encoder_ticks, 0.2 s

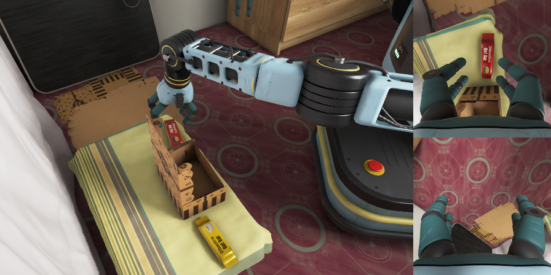R joints -35 120 27 85 116 -82 -80, 480 -441 386, 0 0 -100, 0 100 0, 112, tips 19 -66 131, 19 66 131, -19 66 131, -19 -66 131. L joints 94 2 -108 39 104 -69 59, 651 39 289, 20 -11 -97, -91 -40 -14, 53, tips 19 35 131, 19 -35 131, -19 -35 131, -19 35 131. Torso joints 44. Camera 499 608 841, 7 -67 -74, -99 -10 0
1652,3419,2361,3020,3365,1120,1133,112,19,-66,131,19,66,131,-19,66,131,-19,-66,131,3112,2066,823,2489,3234,1264,2719,53,19,35,131,19,-35,131,-19,-35,131,-19,35,131,44

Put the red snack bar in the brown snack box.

1652,3419,2361,3020,3365,1120,1133,112,19,-66,131,19,66,131,-19,66,131,-19,-66,131,3088,2061,820,2482,3224,1284,2715,53,19,35,131,19,-35,131,-19,-35,131,-19,35,131,44
